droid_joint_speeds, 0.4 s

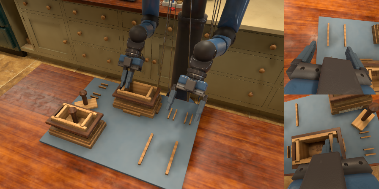R joints -4 -5 117 -7 -70 10, 543 -211 105, 67 -8 -74, -11 -99 0, 11. L joints -16 20 92 -2 -70 3, 675 49 149, 66 -16 -74, -23 -97 0, 94. Torso joints 808. Base. Camera 1209 50 719, -70 -19 -69, -27 96 0

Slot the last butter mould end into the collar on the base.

[0.00, 0.00, 0.00, 0.00, 0.00, 0.00, 0.73, 0.00, 0.00, 0.00, 0.00, 0.00, 0.00, 0.00, 0.000, 0.000, 0.000, 0.000]
